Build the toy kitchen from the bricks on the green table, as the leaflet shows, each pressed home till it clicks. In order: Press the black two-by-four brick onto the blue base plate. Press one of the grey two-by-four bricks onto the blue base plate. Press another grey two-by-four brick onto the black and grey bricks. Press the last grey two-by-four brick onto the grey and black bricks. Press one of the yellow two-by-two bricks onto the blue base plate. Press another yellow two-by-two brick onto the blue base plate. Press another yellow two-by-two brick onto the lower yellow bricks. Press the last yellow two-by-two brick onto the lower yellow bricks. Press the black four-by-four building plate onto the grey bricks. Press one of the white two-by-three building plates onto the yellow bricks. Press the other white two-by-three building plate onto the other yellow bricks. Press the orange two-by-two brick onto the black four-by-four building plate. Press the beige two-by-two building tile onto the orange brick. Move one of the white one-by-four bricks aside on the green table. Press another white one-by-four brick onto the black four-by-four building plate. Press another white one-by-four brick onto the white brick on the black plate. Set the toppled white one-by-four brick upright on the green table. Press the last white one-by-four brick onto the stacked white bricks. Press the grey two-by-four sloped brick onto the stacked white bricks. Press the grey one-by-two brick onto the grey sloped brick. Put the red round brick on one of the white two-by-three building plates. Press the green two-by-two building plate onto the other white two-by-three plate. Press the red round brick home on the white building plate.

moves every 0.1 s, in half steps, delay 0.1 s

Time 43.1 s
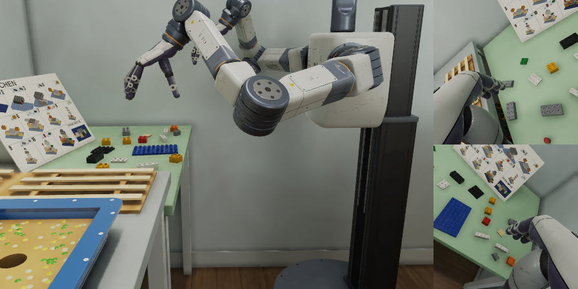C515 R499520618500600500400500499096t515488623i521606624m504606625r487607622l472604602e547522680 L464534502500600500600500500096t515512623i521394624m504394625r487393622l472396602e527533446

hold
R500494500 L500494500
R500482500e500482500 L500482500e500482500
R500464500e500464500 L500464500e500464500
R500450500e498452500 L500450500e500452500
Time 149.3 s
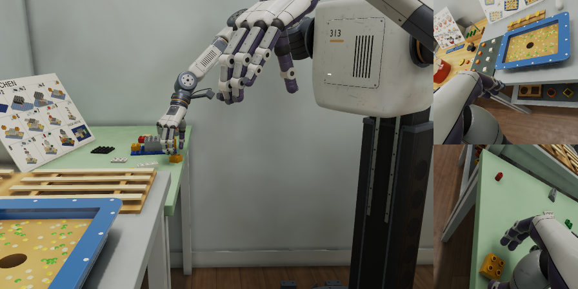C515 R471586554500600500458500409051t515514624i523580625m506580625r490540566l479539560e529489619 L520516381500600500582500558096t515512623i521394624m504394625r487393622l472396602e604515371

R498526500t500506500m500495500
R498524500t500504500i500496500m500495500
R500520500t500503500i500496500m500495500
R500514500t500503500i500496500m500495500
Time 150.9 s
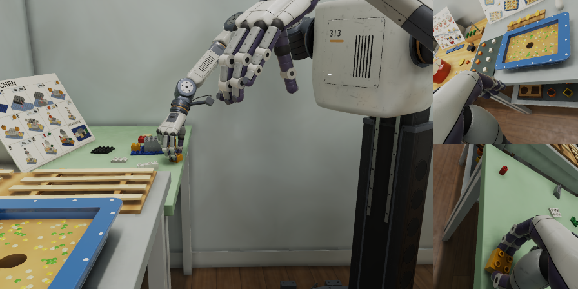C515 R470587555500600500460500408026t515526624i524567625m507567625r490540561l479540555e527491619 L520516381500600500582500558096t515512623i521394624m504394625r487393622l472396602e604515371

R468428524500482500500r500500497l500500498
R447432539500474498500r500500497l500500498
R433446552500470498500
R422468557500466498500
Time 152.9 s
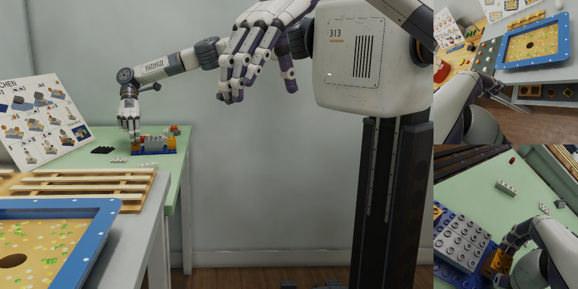C515 R432584584500600499516499401026t516526624i523567625m506566625r490543556l478542551e499512595 L520516381500600500582500558096t515512623i521394624m504394625r487393622l472396602e604515371

hold
hold
hold
R500496502
R500492502
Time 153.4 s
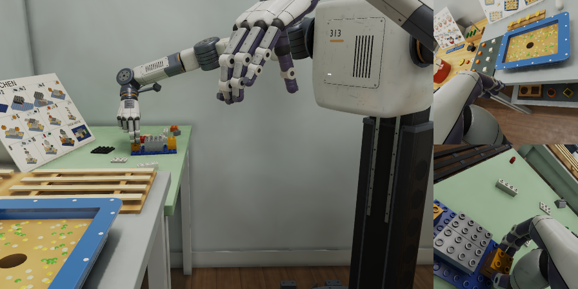C515 R432584584500600499517500401026t516525624i523567625m506566625r490543556l478542551e499512595 L520516381500600500582500558096t515512623i521394624m504394625r487393622l472396602e604515371

R500492502
R502496500498500500500t500520494
R502502500
R500506500
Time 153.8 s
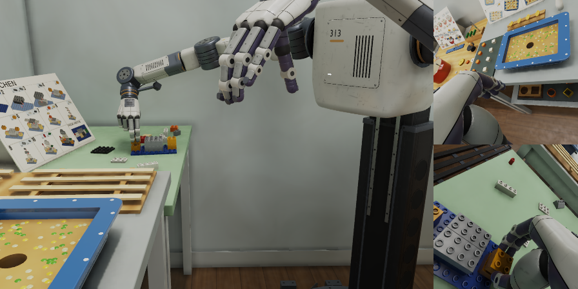C515 R432583584500600499516499401026t515526624i523567625m506567625r490543556l478542551e499512596 L520516381500600500582500558096t515512623i521394624m504394625r487393622l472396602e604515371

R500506500
hold
hold
hold
R500502500t502527491i499487496m499486495
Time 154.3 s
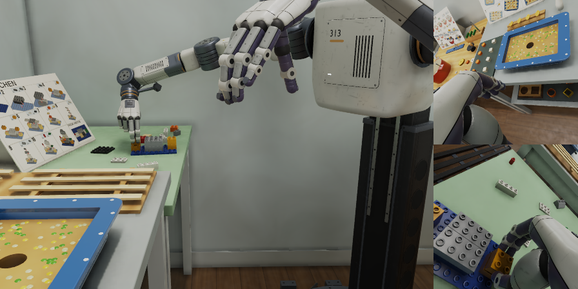C515 R432584584500600499516499401026t515526624i523567625m506567625r490543556l478542551e499512595 L520516381500600500582500558096t515512623i521394624m504394625r487393622l472396602e604515371

R500508500t503529490i499486496m499485494
R500514500t503530490m499484494
R500516500t503530489i499486496
R500518500
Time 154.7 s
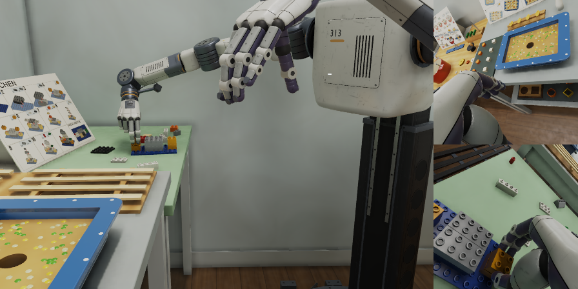C515 R432585584500600498516499401026t515526624i524567625m505566625r490543556l478542551e499513595 L520516381500600500582500558096t515512623i521394624m504394625r487393622l472396602e604515371

R498520500
R500518500
R500520500
hold
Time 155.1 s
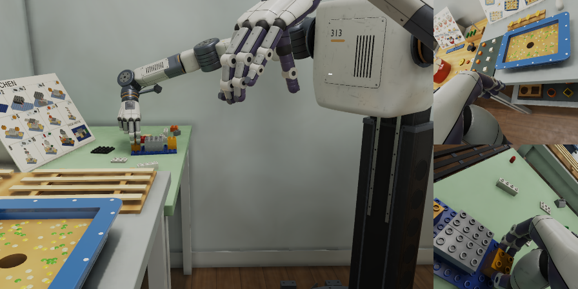C515 R432586584499600498516498401025t515526624i524566625m505566625r490543556l478542551e499514594 L521516381500600500582500558096t515512623i521394624m504394625r487393622l472396602e604515371

hold
R498506502t502523493i498490497m500488496
R498506500t501508498i499496499m500496499
Rt500499500i500501500m500501500
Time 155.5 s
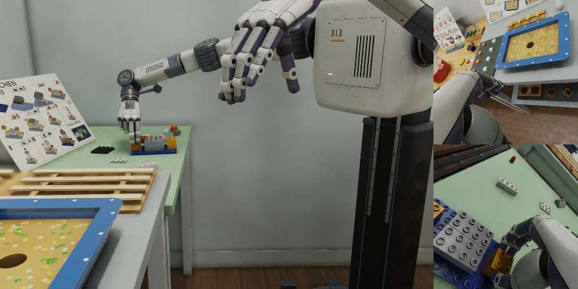C515 R432585584500600498516498401026t515525624i523567625m505566625r490543556l478542551e499514594 L520516381500600500582500558096t515512623i521394624m504394625r487393622l472396602e604515371

R500506500t500497500i501503500m500503500
Rt500495500i501505500m500505500
R500500500t500493500i500509500m500509500r500498504l500500503
R500486500t500495500i500506500m501507500l500499503
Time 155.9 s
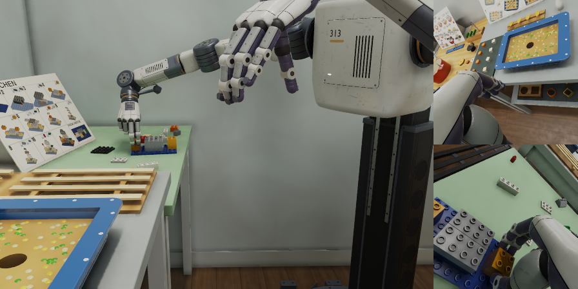C515 R432586584500600499516499401041t515519624i524575625m505574625r490542558l478541552e499514594 L520516381500600500582500558096t515512623i521394624m504394625r487393622l472396602e604515371

R500474500500502500500m501504500r500498507l501498506
R498470502500508500500l500499503
R494474502498514500500r500500504l500500503
Rr500500502l500500502
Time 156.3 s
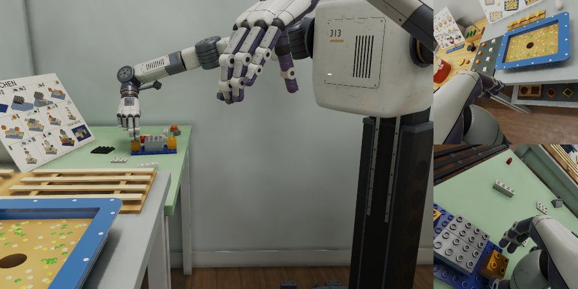C515 R431581584500600498512498401044t515517624i524576625m506576625r490540563l478540557e500511597 L520516381500600500582500558096t515512623i521394624m504394625r487393622l472396602e604515371

R498494500500506500500r500500502
Rr500500502
R500500500500500500500l500500501
hold
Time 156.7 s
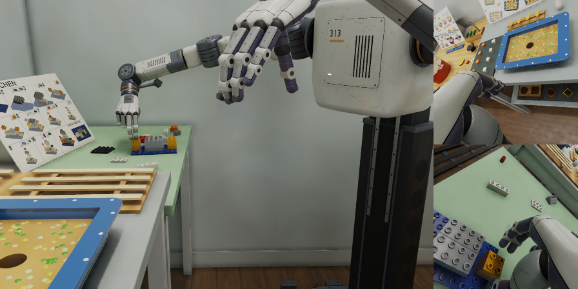C515 R431580584500600498509498400044t515517624i524576625m506576625r490541566l478540558e501510598 L520516381500600500582500558096t515512623i521394624m504394625r487393622l472396602e604515371

hold
Rl501499501
Rt500500501i499501501m500499500
Rt500494502i498509502m499490495
Rt500483501i496519501m499475479
Rt500475499i495524499m500470459
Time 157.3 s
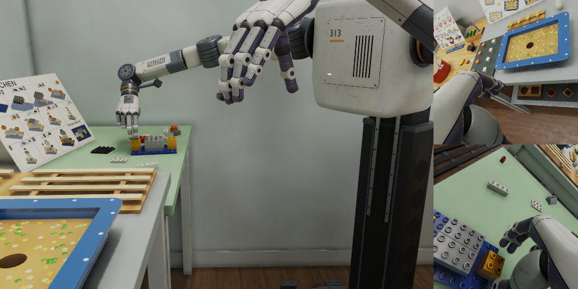C515 R431580584500600498509498400047t515514625i523582627m506569622r490541566l479539560e501511598 L520516381500600500582500558096t515512623i521394624m504394625r487393622l472396602e604515371

Rt500477497i494519497m501480461
Ri495511497m501493473
Rm501498491
Rm500500495
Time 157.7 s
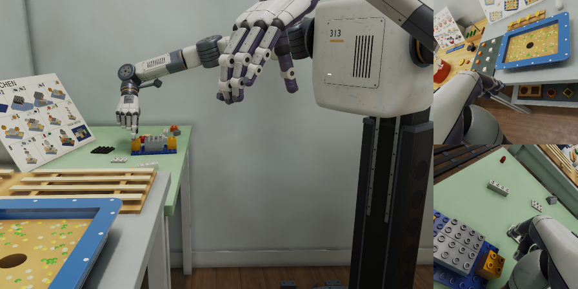C515 R431580584500600498509498400070t515489623i516603625m506544578r490541566l479539560e501511598 L520516381500600500582500558096t515512623i521394624m504394625r487393622l472396602e604515371

Rm500500497
hold
hold
R488486501500518500500t500515502i500491502
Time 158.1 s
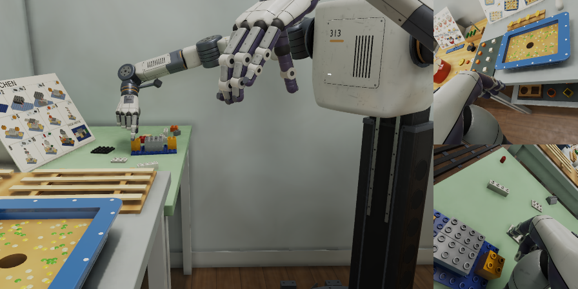C515 R431580584500600498509498400072t515488623i515605624m506543574r490541566l479539560e501511598 L520516381500600500582500558096t515512623i521394624m504394625r487393622l472396602e604515371

R476472502498538500500t500517500i499488502
R466472504496554500500t500516497i500488501
R460484503496560502500t500511490
R460496505498564502500t500510485
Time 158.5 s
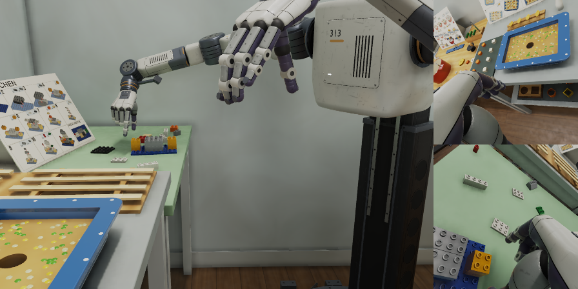C515 R424576585499600496472496404042t515509618i515590626m506543574r490541566l479539560e504508602 L520516381500600500582500558096t515512623i521394624m504394625r487393622l472396602e604515371

R460502503498564502500t500506489i500494489
R464504504498564502500t500503493i500491485
R464506504496564504500t500503498i500491490
R466508504498564504500t501510498i501492504m500500498r500500498l500500498
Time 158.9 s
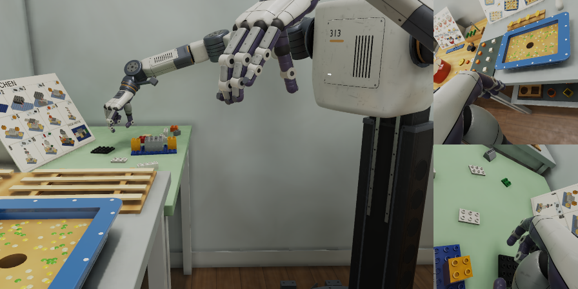C515 R417577585497600495438495422032t515515608i515581613m506543574r490541566l479539560e508505606 L520516381500600500582500558096t515512623i521394624m504394625r487393622l472396602e604515371

R468512504498566504500t500500499i500499496m500501500r500499500l500501500
R468514502500566504500t500503500i500496496m500500499r500500499l500500499
R470516504500564504500t500495500i500504494m500500501r500500501l500500501
R472518502500558504500i500502497
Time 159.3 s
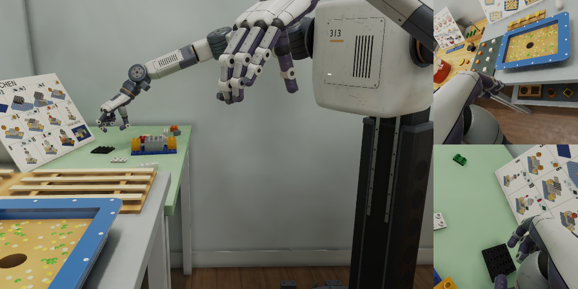C515 R410580586493600497408493461029t516517608i516578611m506543574r490540565l479539559e510504608 L520516381500600500582500558096t515512623i521394624m504394625r487393622l472396602e604515371

R474520500500554504500
R476522498500552504500
R478524499500552504500
R480530501500550504500
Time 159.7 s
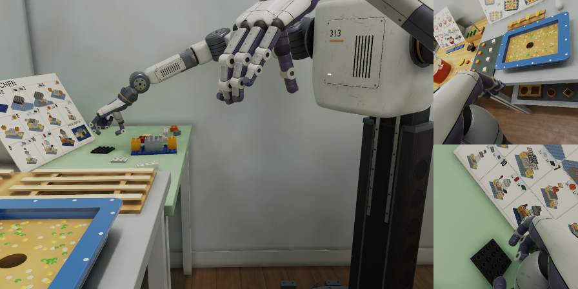C515 R406584586491600499401491491031t516515608i516579609m506543574r490540566l479539560e508506606 L520516381500600500582500558096t515512623i521394624m504394625r487393622l472396602e604515371

R484538501500546504500
R490542501500540504500e475516476
R494530502500526502500
hold
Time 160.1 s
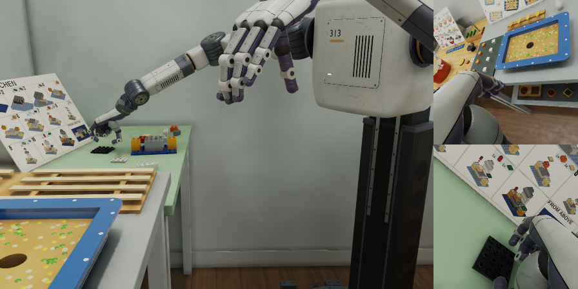C515 R403591586489599501402489518031t516515608i516579609m506543574r490540566l479539560e504509602 L520516381500600500582500558096t515512623i521394624m504394625r487393622l472396602e604515371

hold
hold
hold
R500508500
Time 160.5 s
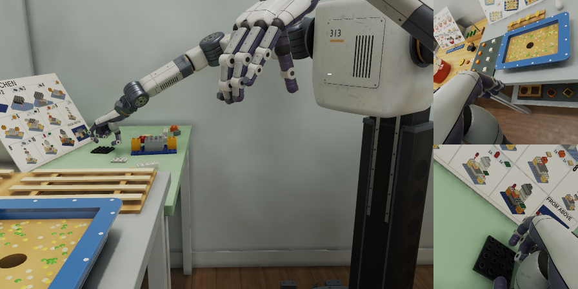C515 R403591586489599502402489519031t516515608i516579609m506543574r490540566l479539560e504509601 L520516381500600500582500558096t515512623i521394624m504394625r487393622l472396602e604515371

R502518500
R502528500
R500528500
R500520500
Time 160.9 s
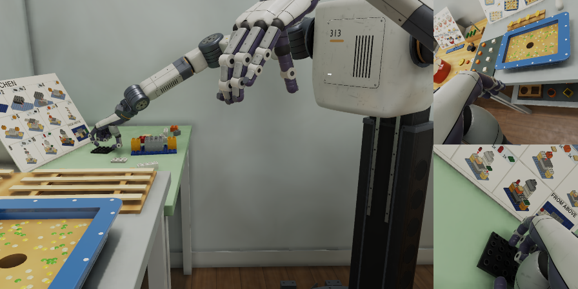C515 R404596586489599502402489519031t516515608i516579609m506543574r490540566l479539560e503511600 L520516381500600500582500558096t515512623i521394624m504394625r487393622l472396602e604515371

hold
Ri500501500
hold
hold
Rt500505499i500495499
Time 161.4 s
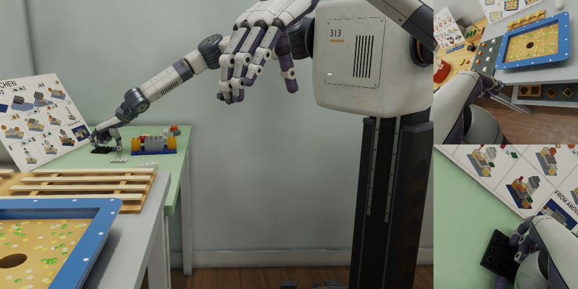C515 R404596586489599502402489519031t516515608i516579608m506543574r490540566l479539560e503511600 L520516381500600500582500558096t515512623i521394624m504394625r487393622l472396602e604515371

Ri501495499
hold
Rt501504500i501495500
Rt501503500i501495500
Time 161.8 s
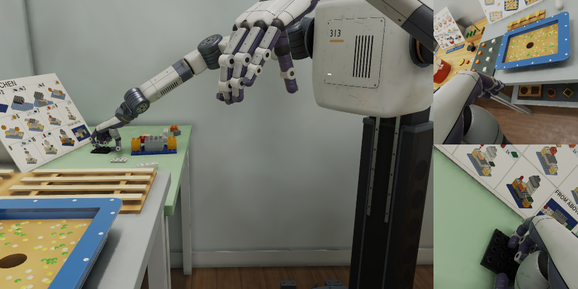C515 R404596586489599502402489519023t516520607i517573608m506543574r490540566l479539560e503511600 L520516381500600500582500558096t515512623i521394624m504394625r487393622l472396602e604515371

Ri500495500
Rt500500499i500498499
R500502500t500503498i500496498m500500497r500500498l500500498
Rt500504498r500500497l501500497
R500502500t500505498i501494498m500500497
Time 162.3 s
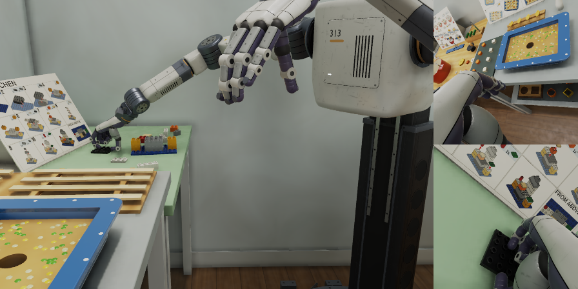C515 R404597586489599502402489519023t516520607i517572608m506544572r490540564l479539557e503511600 L520516381500600500582500558096t515512623i521394624m504394625r487393622l472396602e604515371

Rt500505499m500500497r500500497l501501497
R498504500m500500497r500500497
Rm500500497l500500498
Rm500500497r500500497l500500498
hold
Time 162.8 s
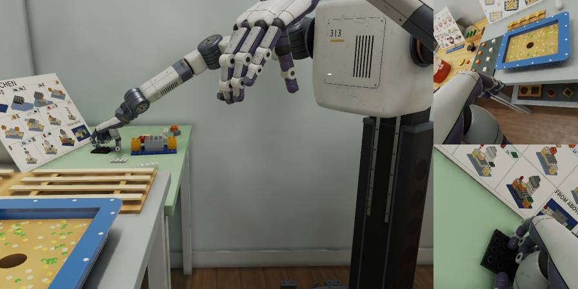C515 R404597586489599502402489519023t516520607i517572608m506544567r490540560l479540554e503511600 L520516381500600500582500558096t515512623i521394624m504394625r487393622l472396602e604515371

R500502502m500500497r500501497l500501498
hold
Rm500500497l500501498
R500504500m500501498r499501499
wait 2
R500496500r500501499l500501499
R500490500
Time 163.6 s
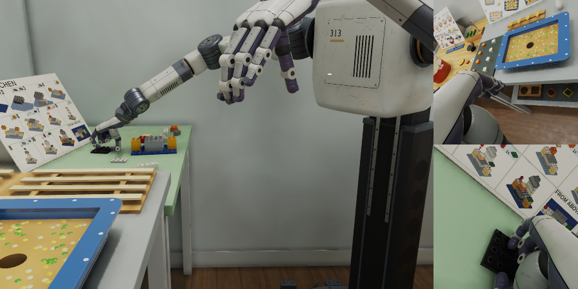C515 R404597586489599502402489519023t516520607i517572608m506545563r490542557l478541551e503511600 L520516381500600500582500558096t515512623i521394624m504394625r487393622l472396602e604515371

R498482502
R500476500
R502470500500498500500
R508464501
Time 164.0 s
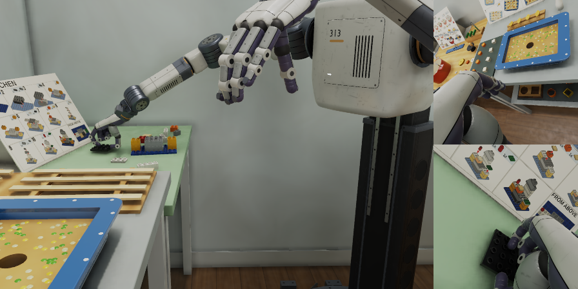C515 R404592586489599502402489518023t516520607i517572608m506545563r490542556l478542551e504509601 L520516381500600500582500558096t515512623i521394624m504394625r487393622l472396602e604515371

R522456501500494500500
R540448501500490500500
R564450500500486500500
R584456499500484500500
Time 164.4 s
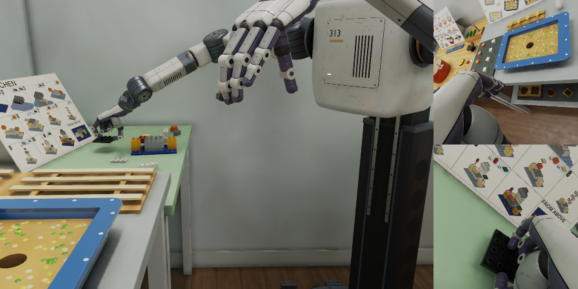C515 R409584587489599502402489514023t516520607i517572608m506545563r490542556l478542551e512503609 L520516381500600500582500558096t515512623i521394624m504394625r487393622l472396602e604515371

R596466500500482500500
R602474500498480500500
R606484501498478498500
R606494501498478498500e580458535
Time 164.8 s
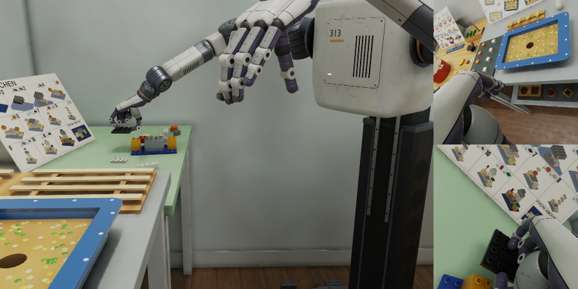C515 R428577587488599500401488501023t516520607i517572608m506545563r490542556l478542551e527493618 L520516381500600500582500558096t515512623i521394624m504394625r487393622l472396602e604515371

R600508500498482498500
R590518500498486498500
R564528500500490498500
R534532500
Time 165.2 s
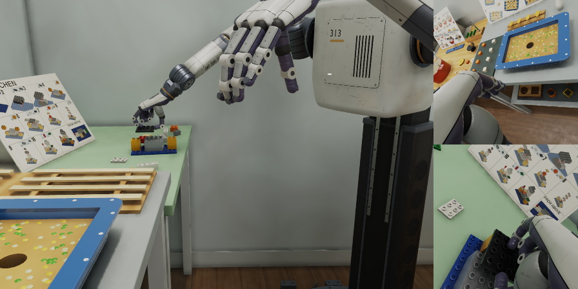C515 R447579587489599499401489490023t516520607i517572608m506545563r490542556l478542551e539489623 L520516381500600500582500558096t515512623i521394624m504394625r487393622l472396602e604515371

R512524499
R504512498
hold
R500500500500498500500
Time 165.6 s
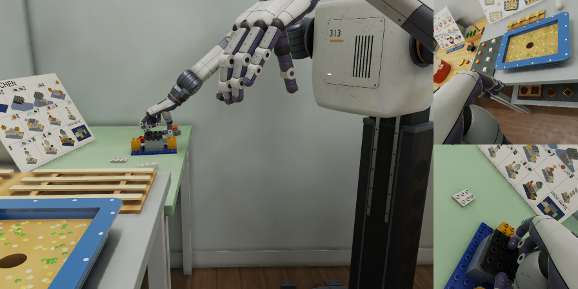C515 R450583587489599499401489488023t516520607i517572608m506545563r490542556l478542551e539490623 L520516381500600500582500558096t515512623i521394624m504394625r487393622l472396602e604515371

hold
hold
R500500500
R500502500
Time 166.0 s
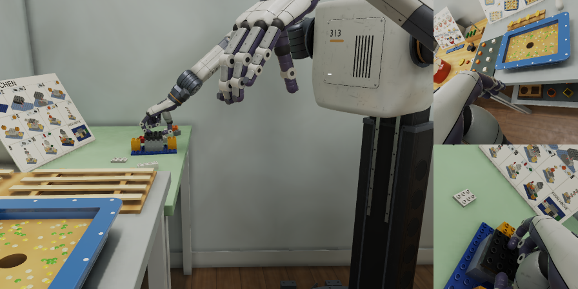C515 R450583587489599498401489488023t516520607i517572608m506545563r490542556l478542551e539490623 L520516381500600500582500558096t515512623i521394624m504394625r487393622l472396602e604515371

R500508500498502498500
R500512500
R500512500
R500508500
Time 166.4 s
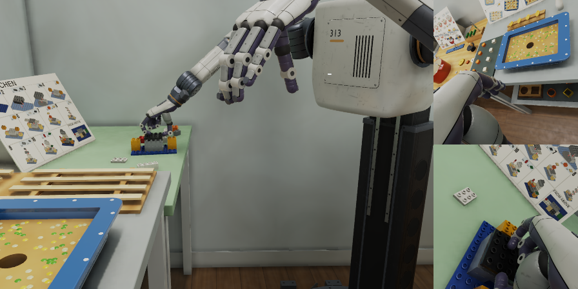C515 R450584587490599498401490489023t516520607i517572608m506545563r490542556l478542551e538491623 L520516381500600500582500558096t515512623i521394624m504394625r487393622l472396602e604515371

hold
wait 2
R502500500
R502498500
hold
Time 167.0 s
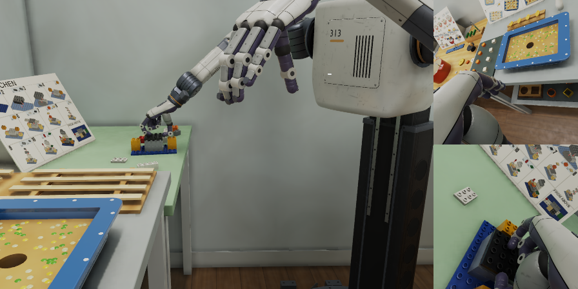C515 R450584587490599498401490489023t516520607i517572608m506545563r490542556l478542551e538491623 L520516381500600500582500558096t515512623i521394624m504394625r487393622l472396602e604515371

hold
R500502500
R500504500
R500504500
hold
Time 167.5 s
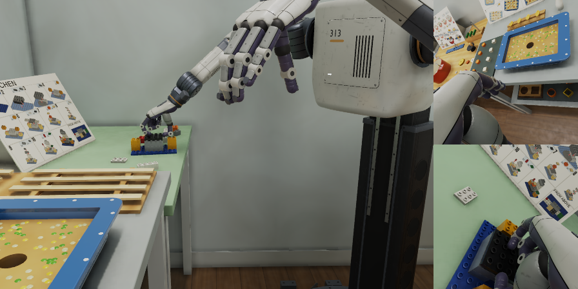C515 R450584587490599498401490489023t516520607i517572608m506545563r490542556l478542551e538491623 L520516381500600500582500558096t515512623i521394624m504394625r487393622l472396602e604515371

hold
R500500500t500502499i500497499
R500498500t500500501i500499500
R500494500t500498500i500502500
R500490500t499496500i500504500
R500488500i499505500m500500501r500500501l500500501
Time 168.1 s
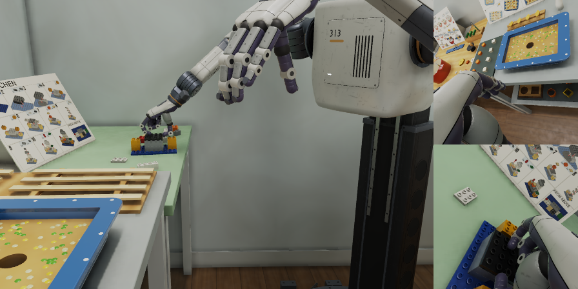C515 R450583587490599498401490489026t516518607i517574608m506545563r490542556l478542551e538490623 L520516381500600500582500558096t515512623i521394624m504394625r487393622l472396602e604515371

R500486500t500498500m500499505r500500503l500498504
Rm500500506r500499504l501497504
R500496500m500500506r500498507l500499503
Rm500500506l501498503
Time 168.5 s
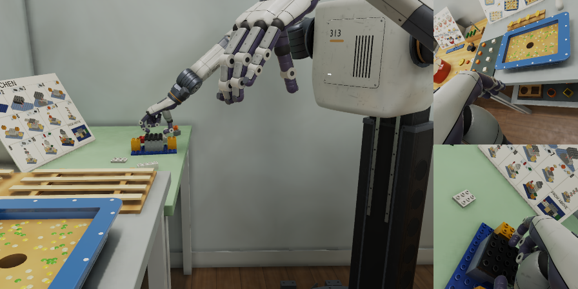C515 R450582587490599498401490489029t516516607i516577608m506544569r490541561l478540555e539489623 L520516381500600500582500558096t515512623i521394624m504394625r487393622l472396602e604515371

Rm500499505r500500503l501498503
Rr500500502l501499503
R496500500502500496500t500503499i500498499r500500502l500501503
R492500501502500492500t501509498i501492498m500500499r499500500l500501501
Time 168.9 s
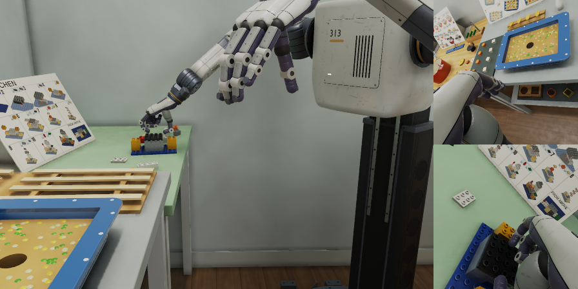C515 R450581587491600498401490488028t516517607i516577608m506543574r490540565l479539558e538488623 L520516381500600500582500558096t515512623i521394624m504394625r487393622l472396602e604515371

R488500499503498486500t500504499i500497499m500501500r500500501l500501501
R484500499503498486500t501509498i501492498m500500498r500500498l500500499
R488502497503498488500t500499500i500499500m500500501r500500501l500500501
R494508498t501504499i501494499m500500498r500500498l500500499
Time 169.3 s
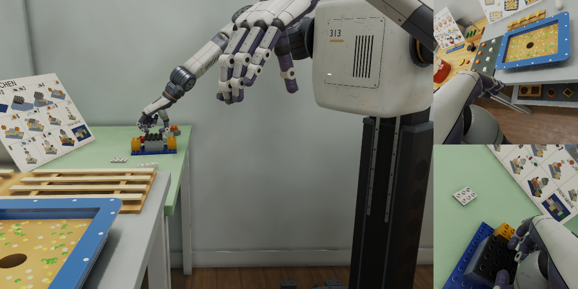C515 R448582587499600500401499487016t517525605i517569606m506543573r490540565l478539559e532486620 L520516381500600500582500558096t515512623i521394624m504394625r487393622l472396602e604515371

R498512500500500498500t500496501i499504502m500500502r500500502l501500501
R500512500r500500501
R500510500m500500502
hold
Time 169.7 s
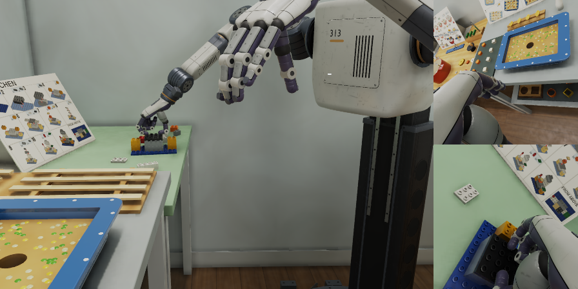C515 R448584587500600500401500487020t517522606i517572607m506543574r490540566l479539559e531487620 L520516381500600500582500558096t515512623i521394624m504394625r487393622l472396602e604515371

Rt500498501
hold
Ri500502501
R500506500
R500510500t500498502
R500516500t500497502
R500522500i500503501
